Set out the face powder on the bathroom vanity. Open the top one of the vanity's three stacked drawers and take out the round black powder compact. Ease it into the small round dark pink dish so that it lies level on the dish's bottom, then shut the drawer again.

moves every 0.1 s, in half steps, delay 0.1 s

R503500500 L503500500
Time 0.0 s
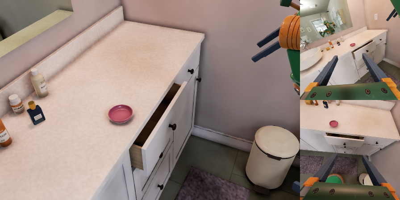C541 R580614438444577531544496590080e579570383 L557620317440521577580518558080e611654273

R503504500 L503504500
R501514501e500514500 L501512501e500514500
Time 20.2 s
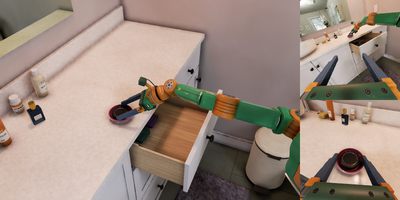C541 R463678445415552510512500599077e553642407 L557658317440521577580518558080e611692272

R523474500500498500500
R545480500500498497460
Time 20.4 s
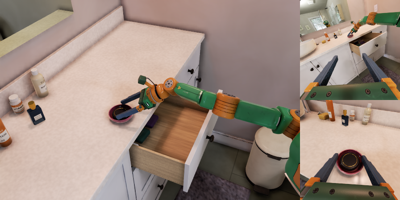C541 R463675445415552510512500599077e554639406 L556658317440521577580518558080e611692272

R574492499500498494460e515442467
R595504500500496492460
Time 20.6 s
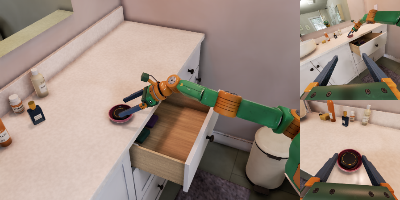C541 R468673445416553509511500599060e555633402 L557658317440521577580518558080e611692272

R607510499501496490460
R612512500500496489469
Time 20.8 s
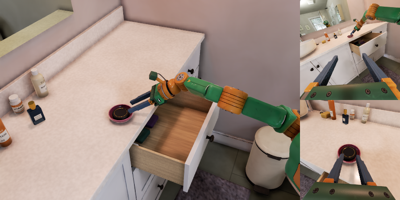C541 R479674445417555508509500600021e558627399 L557658317440521577580518558080e611692273

R612514500500496489500
R615514503498494487500
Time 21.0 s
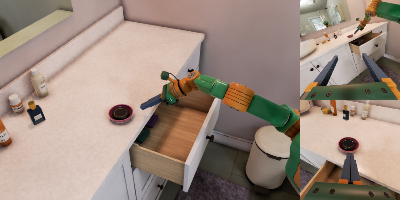C541 R490675445419558507509500600000e560623397 L557658317440521577580518558080e611692272

R613512502498494487500e524466501
R613514502498496487500e524468507
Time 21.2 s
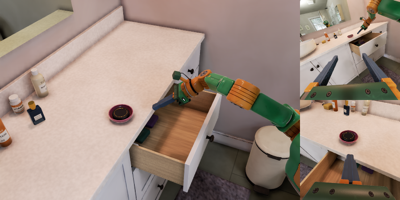C541 R502676445421561506507500600000e563620397 L557658317440521577580518558080e611692273

R615514503500496489500e524472510
R615514503501496487500e523478517
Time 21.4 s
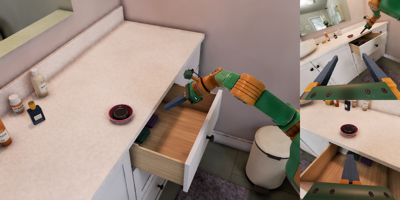C541 R510677445422562505506500600000e564618397 L557658317440521577580518558080e611692273

R615512503498494487500
R615512503498494487500
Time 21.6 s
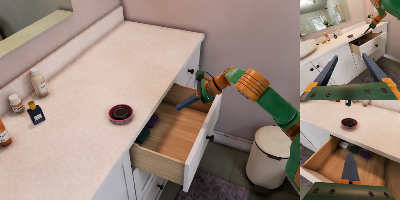C541 R525679446425566504504499600000e568614400 L557658317440521577580518558080e611692273

R615514503498496487500
R615514503498496487500
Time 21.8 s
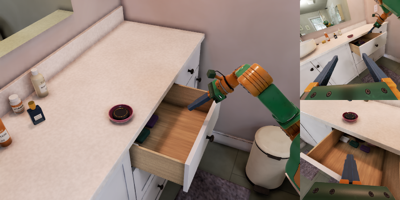C541 R537680446427568502502500600000e570612404 L557658317440521577580518558080e611692273

R609518503498496487500
R602526505500498486500
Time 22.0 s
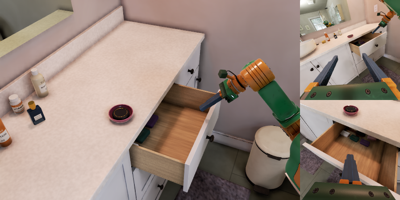C541 R548681446430571501501500600000e573611408 L557658317440521577580518558080e611692273

R578546506500504489500e517504548
R552568509500508489500
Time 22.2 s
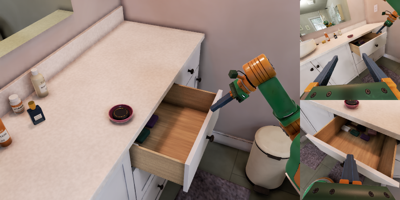C541 R558684447432574501501500600000e575612414 L557658317440521577580518558080e611692273

R528584511500514489500
R513586513498516490500
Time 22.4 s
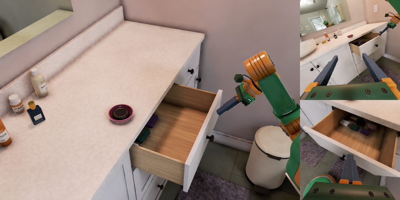C541 R562692448434575503505500600000e575614419 L557658317440521577580518558080e611692273

R507570510499514493500
R507544507500508494500
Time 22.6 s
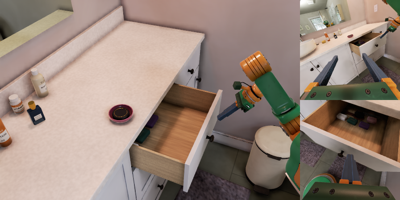C541 R562701449437577506510501599000e574618424 L557658317440521577580518558080e611692273

R506520503
hold
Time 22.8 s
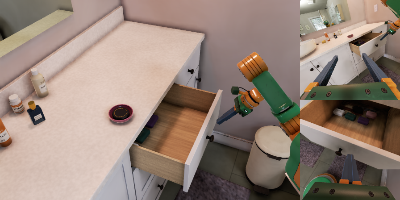C541 R563704450438578507513501599000e574619425 L557658317440521577580518558080e611692273

hold
hold
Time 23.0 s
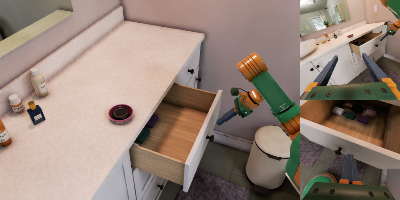C541 R563705450438578508513500599000e574619425 L557658317440521577580518558080e611692273

R493500504
R483500509
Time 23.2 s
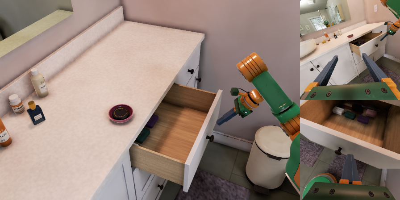C541 R563705450438578508513500599000e574619425 L557658317440521577580518558080e611692273

R473498513
R468498513500502503500
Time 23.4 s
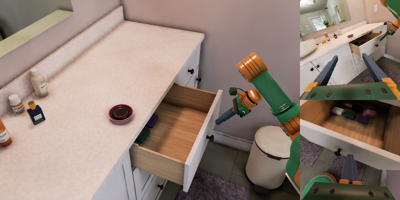C541 R560705451438578507513500599000e573619424 L557658317440521577580518558080e611692273

R456498519501504504500
R441498526501506507500
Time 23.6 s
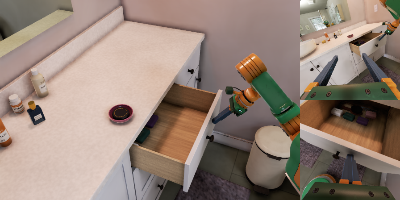C541 R557705453438578508514501599000e572619423 L557658317440520577580518558080e611692273

R427498535501508507500
R417500539503508508500e493506499
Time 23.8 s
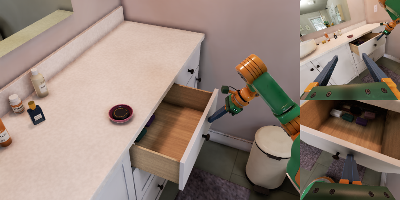C541 R550705456437577510516500599000e571620422 L557657317439520577580518558080e611692273

R416500540502508510500
R416500540502510510500
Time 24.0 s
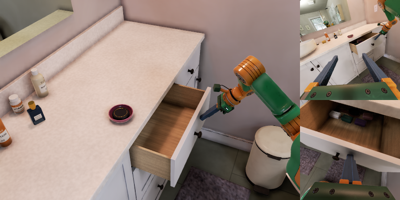C541 R542705460435575512519500598000e570621422 L557658317439520577580518558080e611692273

R416500540502510510500
R416500540503510511500
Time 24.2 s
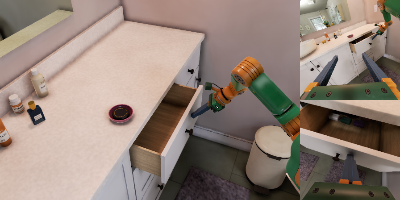C541 R533705464434573515522500598000e569623423 L557658317439520577580518558080e611692273

R416500540503510511500
R418500540503510508500
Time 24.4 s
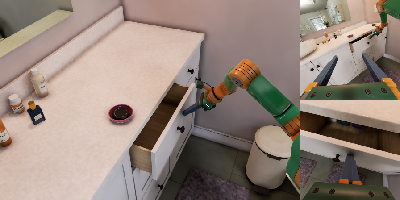C541 R524705468431571518525500597000e567626423 L557658317439520577580518558080e611692273

R428500536501508507500
R442500530501506507500e494526514
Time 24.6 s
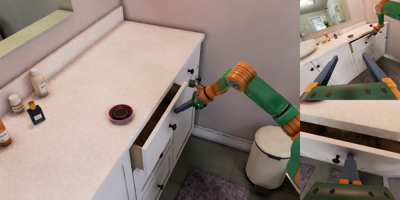C541 R515705472430569520528500596000e565629424 L557658317439520577580518558080e611692273

R461498523503504506500e499518513
R475498517
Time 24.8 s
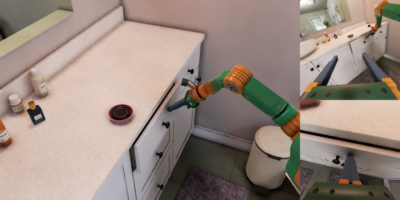C541 R510705475429567522530501595000e565631426 L557658317440521577580518558080e611692273

R482498513
R485498510
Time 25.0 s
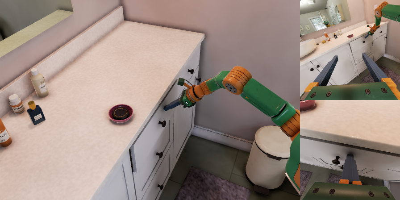C541 R507705476429567523530500595000e565633426 L557658317440521577580518558080e611692273

R485498507
R486498506
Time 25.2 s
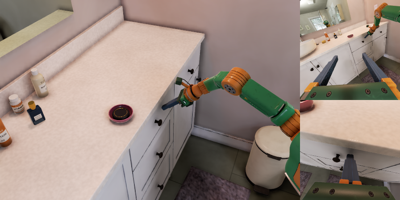C541 R505705477429567523530500595000e564634427 L557658317440521577580518558080e611692273

R493498504
hold
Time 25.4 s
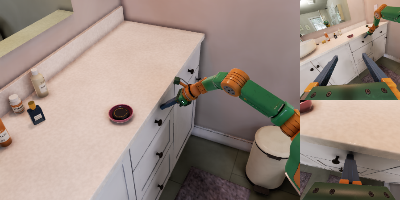C541 R504705478429567523530500595000e564635427 L557658317440521577580518558080e611692273

hold
hold
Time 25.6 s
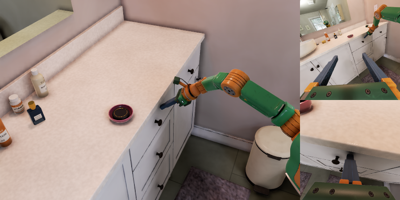C541 R504705478429567523530500595000e564635427 L557658317440521577580518558080e611692273

R508496497
R520492491500500503540
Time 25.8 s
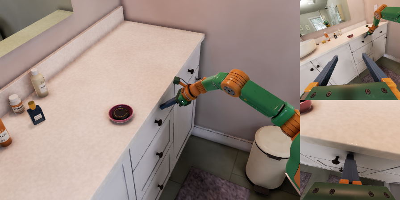C541 R504705478429567523530500595000e564635427 L557658317440521577580518558080e611692273

R539484483499500501540
R558472473500500500540
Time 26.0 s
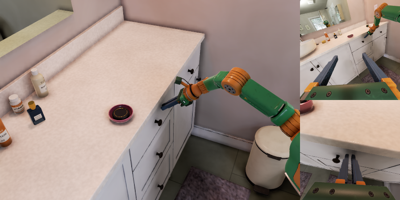C541 R507703476429566522530501595030e565631426 L556658317440521577580518558080e611692273

R570460465501500499540
R575452464501500499532
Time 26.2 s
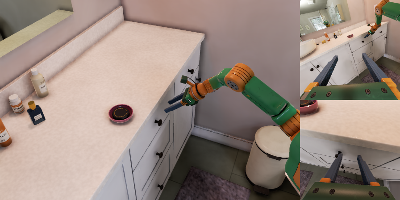C541 R514699473429566523531500595069e567625423 L557658317440521577580518558080e611692273

R569452467e529444470
R562458471
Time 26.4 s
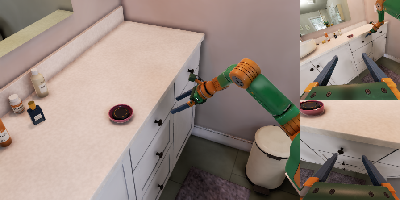C541 R522694469429566523531500595080e570619419 L557658317440521577580518558080e611692273

R546470478
R528482486
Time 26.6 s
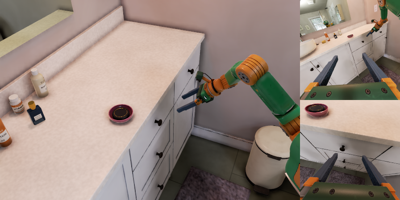C541 R527691467429566523531500595080e572615417 L557658317440521577580518558080e611692272

R513492493
hold
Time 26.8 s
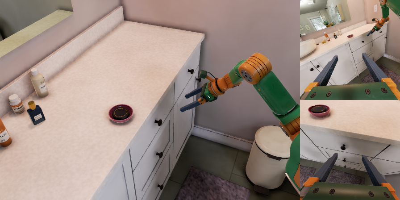C541 R528690466429566523531500595080e573614416 L557658317440521577580518558080e611692272

hold
hold
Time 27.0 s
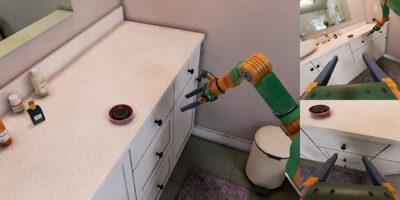C541 R528690466429567523531500595080e573614416 L557658317440521577580518558080e611692272

hold
hold
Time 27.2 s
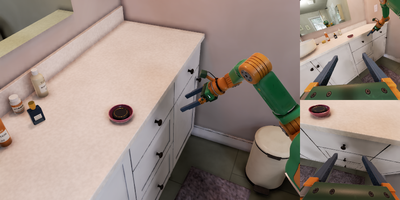C541 R528690466429567523531500595080e573614416 L557658317440521577580518558080e611692272

hold
hold
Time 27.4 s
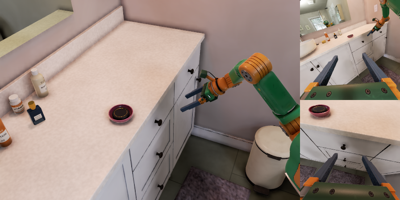C541 R528690466429567523531500595080e573614416 L557658317440521577580518558080e611692272

hold
hold
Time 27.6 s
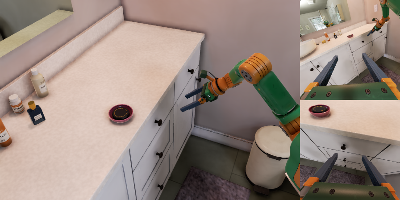C541 R528690466429567523531500595080e573614416 L557658317440521577580518558080e611692272

done
